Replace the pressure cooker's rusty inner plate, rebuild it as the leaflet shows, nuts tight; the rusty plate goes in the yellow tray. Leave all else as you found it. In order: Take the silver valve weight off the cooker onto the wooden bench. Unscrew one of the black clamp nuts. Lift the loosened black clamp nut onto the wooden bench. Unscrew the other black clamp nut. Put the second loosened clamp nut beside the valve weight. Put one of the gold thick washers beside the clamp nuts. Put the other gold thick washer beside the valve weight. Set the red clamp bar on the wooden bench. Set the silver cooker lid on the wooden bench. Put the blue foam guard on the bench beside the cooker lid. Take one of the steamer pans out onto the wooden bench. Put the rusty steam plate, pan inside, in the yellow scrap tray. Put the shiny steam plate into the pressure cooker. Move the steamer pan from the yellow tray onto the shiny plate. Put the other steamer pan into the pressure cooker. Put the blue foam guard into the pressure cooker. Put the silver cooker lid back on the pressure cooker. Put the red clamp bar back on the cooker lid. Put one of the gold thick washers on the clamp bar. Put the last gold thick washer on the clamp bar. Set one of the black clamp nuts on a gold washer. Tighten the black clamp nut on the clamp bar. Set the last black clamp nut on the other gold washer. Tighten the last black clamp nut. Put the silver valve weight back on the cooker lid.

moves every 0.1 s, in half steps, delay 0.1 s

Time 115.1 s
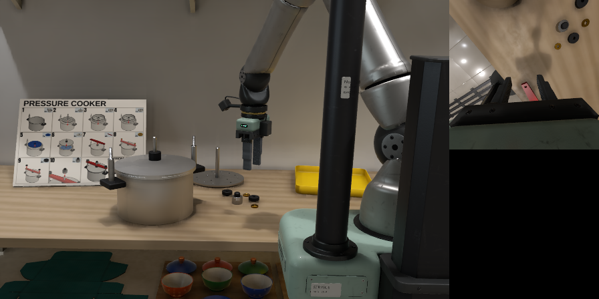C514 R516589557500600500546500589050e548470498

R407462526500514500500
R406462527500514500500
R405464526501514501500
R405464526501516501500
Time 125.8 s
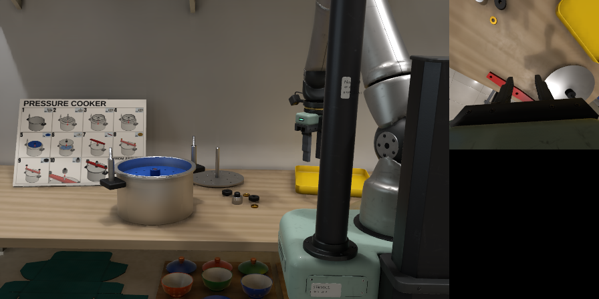C514 R558589575500600500577500564042e560470508

R395494501
R395494501
R397494499e452516496
R397496499e450520497
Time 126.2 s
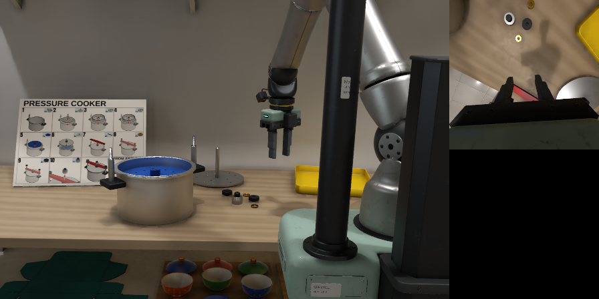C514 R535588575500600500577500564042e551472506

R394498499e453522500
R395500501e455526502
R397500499e453528503
R397500499e452532504
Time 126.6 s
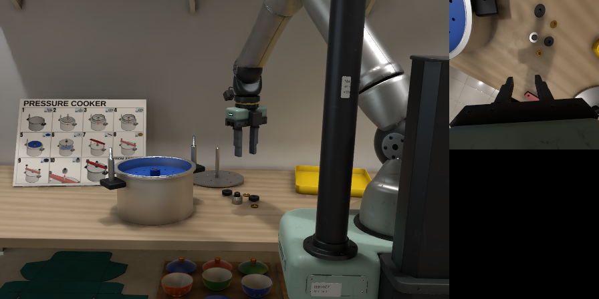C514 R512587575500600500577500564042e540477506

R395500501e452536504
R394504499e451542506
R394506499e449544507
R395506501e451548509
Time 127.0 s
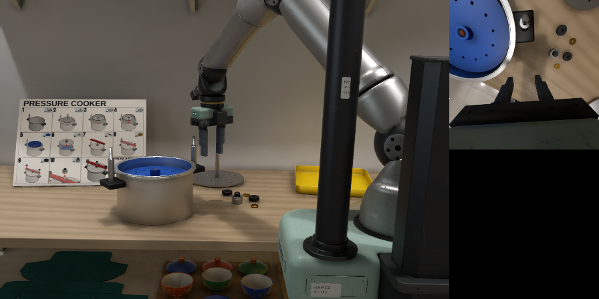C514 R489587575500600500577500564042e530485507

R397508499e449556510
R397512499
R400516499
R421522500
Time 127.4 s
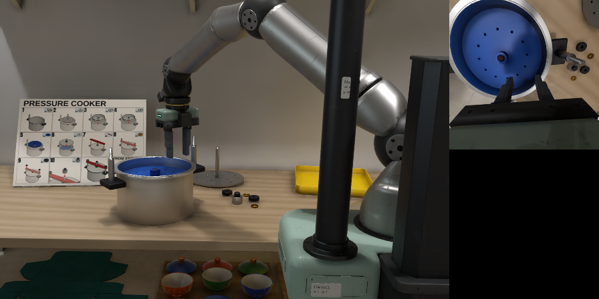C514 R465589575500600500577500564042e518498509

R446524499499502501500
R473514499
hold
hold
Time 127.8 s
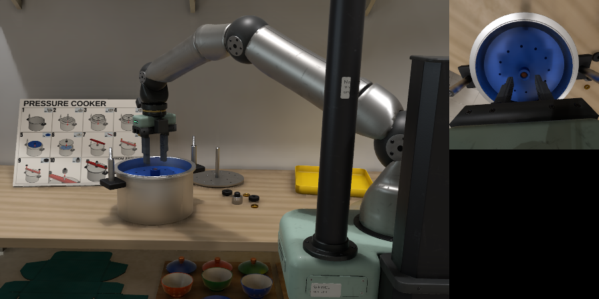C514 R453593575500600499578500563042e512509512

R501500501
hold
R500500500
R500510500
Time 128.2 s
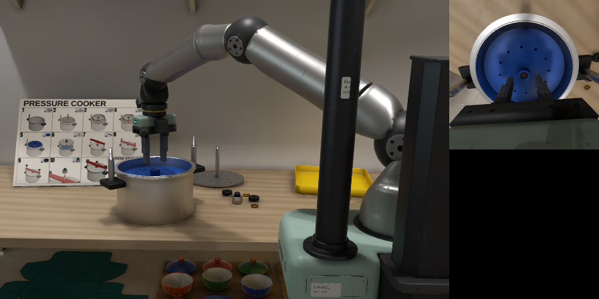C514 R453593575500600499578500563042e512509512

R499526501
R499536501
R500536500
R501528499
